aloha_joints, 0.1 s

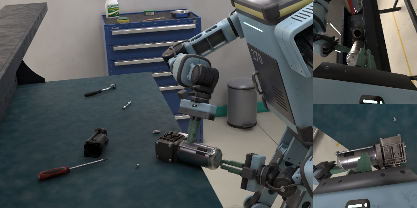R joints 81 11 -90 113 -138 81 55, 372 83 85, 32 31 -90, 72 -69 2, 0. L joints -10 41 -36 110 16 28 66, 271 129 2, 71 -70 1, 26 24 -94, 7. Torso joints 468. Base. Camera 655 1385 697, -13 -93 -34, -99 15 -5
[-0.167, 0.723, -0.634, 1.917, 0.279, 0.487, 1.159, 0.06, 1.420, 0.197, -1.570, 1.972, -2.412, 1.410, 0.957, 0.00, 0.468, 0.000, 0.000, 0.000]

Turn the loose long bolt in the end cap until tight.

[-0.202, 0.681, -0.563, 1.918, 0.123, 0.469, 0.903, 0.00, 1.410, 0.194, -1.581, 1.951, -2.416, 1.397, 0.951, 0.00, 0.468, 0.000, 0.000, 0.000]
